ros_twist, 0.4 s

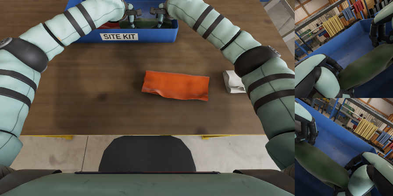R 711 -45 23, 13 28 -95, 99 -1 13, 15, tips 13 20 99, 14 59 99, 6 37 57. L 710 58 24, 16 -27 -95, -99 -2 -16, 15, tips 12 -19 99, 13 -58 99, 6 -36 57. Base. Head 0 55. Camera 180 0 393, 37 0 -93, 0 -100 0

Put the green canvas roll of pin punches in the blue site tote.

right_twist: {linear: {x: 0.013, y: 0.001, z: 0.005}, angular: {x: 0.00, y: 0.04, z: 0.01}}
right_gripper: {position: 0.046}
right_thumb: {thumb_x: 0.001, thumb_y: -0.014, thumb_z: 0.000}
right_index: {index_x: -0.001, index_y: 0.015, index_z: 0.003}
right_middle: {middle_x: 0.000, middle_y: -0.002, middle_z: 0.004}
left_twist: {linear: {x: 0.013, y: -0.001, z: 0.007}, angular: {x: -0.01, y: 0.04, z: 0.00}}
left_gripper: {position: 0.048}
left_thumb: {thumb_x: 0.000, thumb_y: 0.017, thumb_z: 0.000}
left_index: {index_x: 0.001, index_y: -0.013, index_z: 0.000}
left_middle: {middle_x: 0.000, middle_y: -0.002, middle_z: 0.009}
cmd_vel: {linear: {x: 0.000, y: 0.000}, angular: {z: 0.000}}
head: {pan: 0.00, tilt: 0.00}
